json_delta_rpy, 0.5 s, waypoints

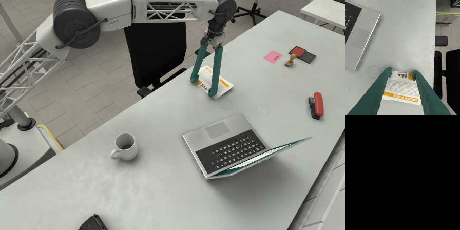R 519 998 778, 0 0 -100, -100 7 0, 108. Camera 943 306 1535, -41 45 -79, 70 71 4

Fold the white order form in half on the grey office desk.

{"arm": {"position": {"x": 0.6, "y": -0.3, "z": -13.4}, "rotation": {"roll": 0.0, "pitch": -0.1, "yaw": 0.0}}}
